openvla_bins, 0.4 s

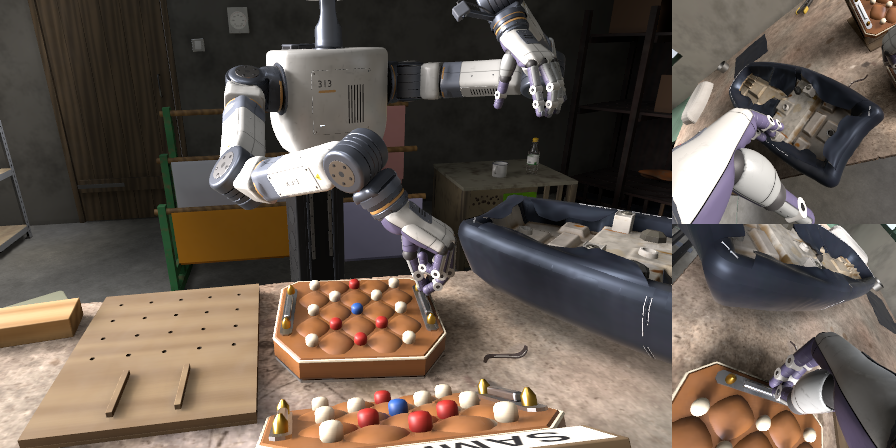R 138 91 730, 3 93 37, 99 4 -17, 0, tips 15 42 124, 24 50 125, 6 50 125, -10 41 62, -22 39 56. L 346 -222 893, 2 93 36, -38 -33 86, 96, tips 15 12 123, 21 -106 124, 4 -106 125, -13 -107 122, -28 -104 102. Base. Camera 436, -2 -93 -36

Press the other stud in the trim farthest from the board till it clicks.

128 147 107 128 128 128 0 128 129 128 127 126 127 128 127 127 128 128 126 129 129 126 128 128 128 128 128 128 255 128 128 128 128 128 128 128 128 128 128 128 128 128 128 128 128 128 128
